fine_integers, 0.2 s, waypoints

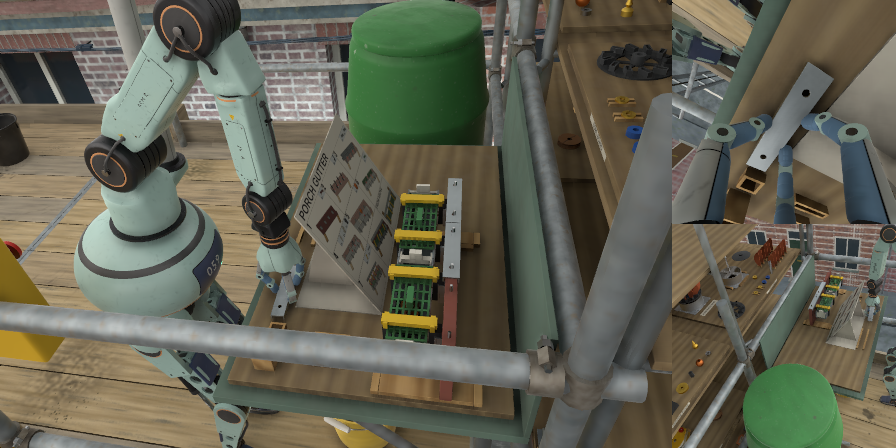R 280 -48 37, -3 0 -100, 100 3 -3, 40, tips 0 -24 148, 25 17 147, -25 17 147. Base. Camera 620 -771 879, -21 73 -65, 98 18 -11
27954,-4751,3701,-21697,-22383,271,4008,0,-2386,14806,2488,1692,14683,-2491,1703,14690,0,0,0

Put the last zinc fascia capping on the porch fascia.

28002,-4747,7834,-21688,-22416,177,2550,0,-888,14106,2085,755,14426,-1997,712,14405,-12,37,0
